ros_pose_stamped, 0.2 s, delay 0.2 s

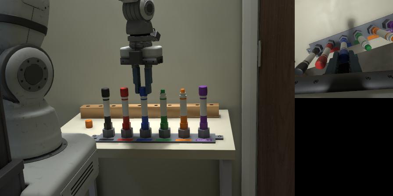R 392 -191 148, 0 0 -100, -26 -97 0, 22. Base. Camera -590 -374 353, 96 17 -23, 16 -99 -5
pose: {position: {x: 0.3921, y: -0.1909, z: 0.1478}, orientation: {x: -0.991, y: 0.131, z: 0.001, w: 0.000}}
gripper: {position: 0.0215}
base: {forward: 0.0000, left: 0.0000, turn_left: 0.000}

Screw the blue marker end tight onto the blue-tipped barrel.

pose: {position: {x: 0.3924, y: -0.1903, z: 0.1474}, orientation: {x: -0.806, y: 0.592, z: 0.001, w: 0.001}}
gripper: {position: 0.0156}
